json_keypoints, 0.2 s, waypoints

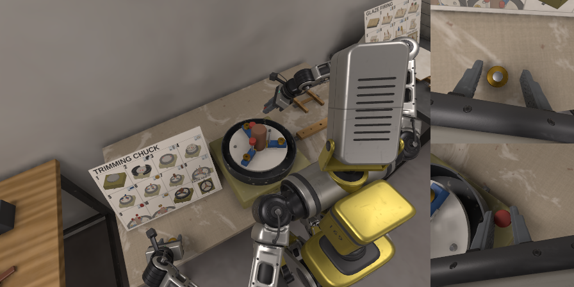R 466 -37 174, 40 44 -81, 74 -67 0, 25. L 183 542 43, 57 -15 -81, -26 -97 0, 58. Base. Camera -109 385 895, 57 -16 -80, -42 -90 -12
{"right": {"points": [418.6, -89.3, 270.4, 449.7, -22.1, 173.4, 482.8, -51.9, 173.6]}, "left": {"points": [114.9, 559.8, 140.3, 173.2, 504.5, 43.0, 193.1, 579.9, 43.3]}, "base": [0.0, 0.0, 0.000]}

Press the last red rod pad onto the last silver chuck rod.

{"right": {"points": [376.4, -77.5, 299.4, 407.8, -11.9, 202.4, 434.7, -33.6, 202.6]}, "left": {"points": [114.9, 559.3, 141.3, 173.2, 504.1, 44.0, 193.1, 579.4, 44.3]}, "base": [-0.2, 0.0, 0.000]}
